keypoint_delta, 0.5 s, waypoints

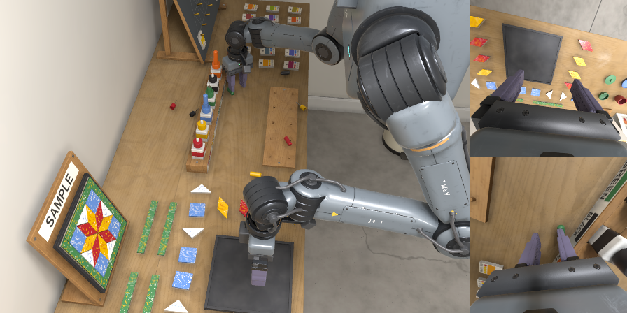R 11 1093 1330, 0 100 0, -86 0 -50, 35. L 57 910 529, 0 100 0, -11 0 -99, 94. Base. Camera 1119, 0 74 67, 100 0 0

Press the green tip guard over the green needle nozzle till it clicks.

R502493500486499495514499506 L500500500
